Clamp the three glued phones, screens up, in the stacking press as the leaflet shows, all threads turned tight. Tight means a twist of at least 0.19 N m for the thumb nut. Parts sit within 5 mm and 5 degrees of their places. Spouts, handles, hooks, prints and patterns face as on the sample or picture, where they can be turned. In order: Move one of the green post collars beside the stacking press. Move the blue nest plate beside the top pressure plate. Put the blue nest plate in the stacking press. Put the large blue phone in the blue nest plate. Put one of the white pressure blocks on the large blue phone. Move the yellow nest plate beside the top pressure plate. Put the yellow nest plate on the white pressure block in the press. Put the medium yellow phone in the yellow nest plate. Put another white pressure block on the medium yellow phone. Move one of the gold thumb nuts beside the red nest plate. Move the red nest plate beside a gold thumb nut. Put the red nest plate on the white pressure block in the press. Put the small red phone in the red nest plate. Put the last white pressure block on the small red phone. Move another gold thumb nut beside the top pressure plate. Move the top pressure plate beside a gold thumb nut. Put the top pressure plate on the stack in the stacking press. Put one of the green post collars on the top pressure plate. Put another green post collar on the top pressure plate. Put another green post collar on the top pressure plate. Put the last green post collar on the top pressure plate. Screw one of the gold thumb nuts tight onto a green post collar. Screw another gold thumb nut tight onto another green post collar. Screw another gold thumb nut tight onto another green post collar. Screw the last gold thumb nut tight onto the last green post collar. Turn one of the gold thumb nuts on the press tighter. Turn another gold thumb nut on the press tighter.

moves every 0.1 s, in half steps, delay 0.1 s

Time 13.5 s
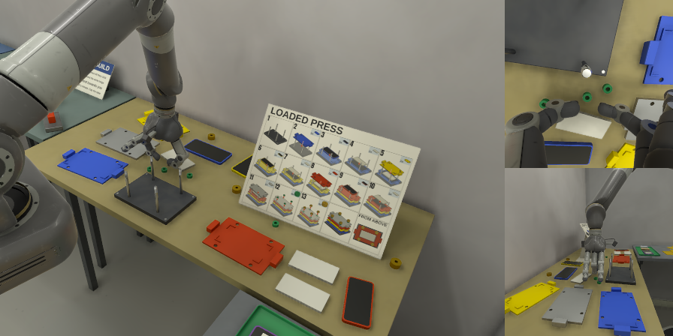C536 R444690514492600503410492543028t500473658i530625657m500525660r470625657e451548445

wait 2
R500506500
R500516500
R500526500
R500530500
R500526500
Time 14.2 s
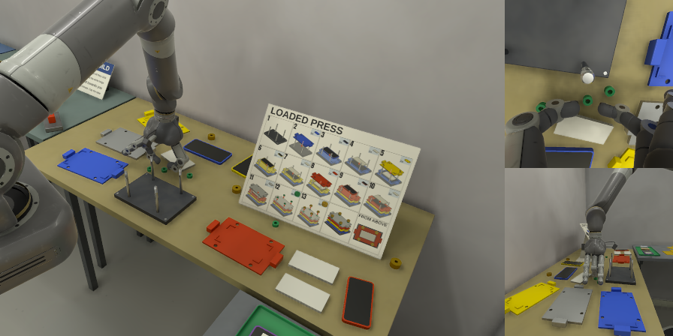C536 R444695514492600503410492543028t500473658i530625657m500525660r470625657e451551447

R500518500
hold
hold
hold
hold
Rt500503500m500496500
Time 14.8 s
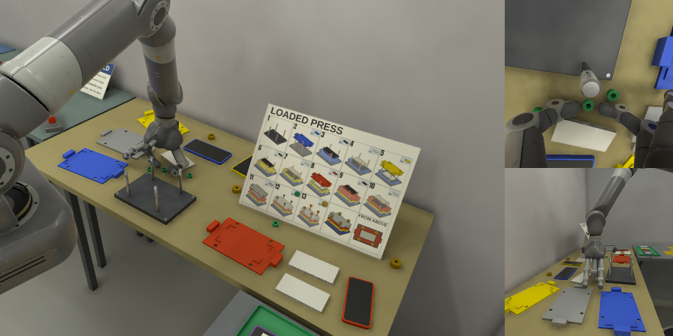C536 R444697514492600503410492543028t500473658i530625657m500525660r470625657e451553448

Rt500504500m500495500
Rm500495500
Rt500504500m500495500
Rm500495500
Rt500504500m500495500
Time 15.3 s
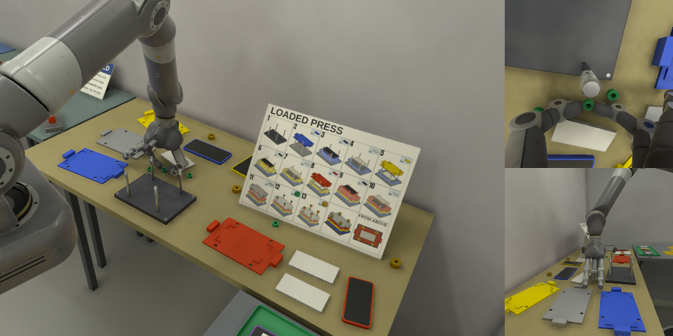C536 R444697514492600503410492543016t500478659i530625657m500518660r470625657e451553448

Rt500504499m500495500
Rt500504499m500495500
Rt500500499m500499499
Rt500502498i500497502m500495497r500497502
Ri500494505r500494505
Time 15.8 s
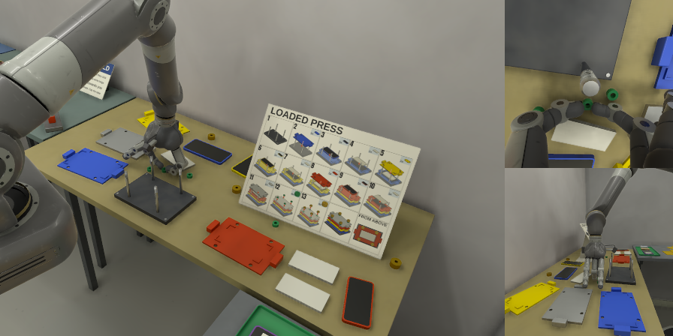C536 R444697514492600503410492543010t500480658i530624658m500514660r470624658e451553448

Rt500503499i500494505m500495498r500494505
Ri500495504m500494497r500495504
Rt500504498i500494505m500493497r500494505
Rt500505498i500493505m500492496r500493505
Ri500493505m500491496r500493505
